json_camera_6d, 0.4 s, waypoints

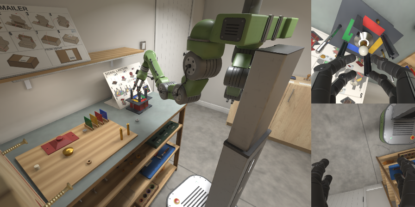R 619 -36 1251, -3 88 48, -76 29 -58, 126, tips 18 -74 147, 18 74 147, -18 74 147, -18 -74 147. L -140 -113 1184, -40 79 46, -7 48 -88, 27, tips 18 22 147, 18 -22 146, -18 -21 146, -18 21 146. Base. Camera 635, 3 -88 -48
{"right": {"position": [0.619, -0.036, 1.251], "rotation": [0.651, 0.376, -0.659, -0.759, 0.292, -0.582], "gripper": 0.126, "thumb": [0.018, -0.074, 0.147], "index": [0.018, 0.074, 0.147], "middle": [-0.018, 0.074, 0.147], "ring": [-0.018, -0.074, 0.147]}, "left": {"position": [-0.140, -0.113, 1.184], "rotation": [0.915, 0.380, 0.136, -0.068, 0.477, -0.876], "gripper": 0.027, "thumb": [0.018, 0.022, 0.147], "index": [0.018, -0.022, 0.146], "middle": [-0.018, -0.021, 0.146], "ring": [-0.018, 0.021, 0.146]}, "base": [0.000, 0.000, 0.000]}

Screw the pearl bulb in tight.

{"right": {"position": [0.618, -0.036, 1.251], "rotation": [0.651, 0.377, -0.659, -0.759, 0.292, -0.582], "gripper": 0.126, "thumb": [0.018, -0.074, 0.147], "index": [0.018, 0.074, 0.147], "middle": [-0.018, 0.074, 0.147], "ring": [-0.018, -0.074, 0.147]}, "left": {"position": [-0.141, -0.095, 1.189], "rotation": [0.902, 0.272, 0.336, 0.178, 0.474, -0.862], "gripper": 0.027, "thumb": [0.018, 0.022, 0.147], "index": [0.018, -0.021, 0.146], "middle": [-0.018, -0.022, 0.147], "ring": [-0.018, 0.021, 0.146]}, "base": [0.000, 0.000, 0.000]}
